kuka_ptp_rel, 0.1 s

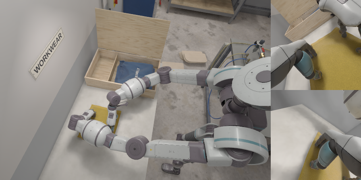R joints 64 19 -67 74 84 -65 -50, 684 96 880, -1 1 -100, -5 100 1, 69, tips 21 13 153, 30 103 155, 6 103 154. L joints 75 12 -60 27 95 -74 -84, 862 112 877, -2 1 -100, -6 100 1, 69, tips 21 -13 153, 30 -103 154, 6 -103 154. Torso joints 560. Base. Camera 459 533 2146, 10 -54 -84, -96 -28 6

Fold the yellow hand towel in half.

R: PTP_REL {A1 -0.28, A2 -0.04, A3 0.06, A4 -0.27, A5 -0.04, A6 0.35, A7 -0.47}
R: GRIP(69.2)
L: PTP_REL {A1 0.10, A2 -0.54, A3 0.26, A4 -1.35, A5 0.26, A6 -0.08, A7 -0.93}
L: GRIP(69.6)
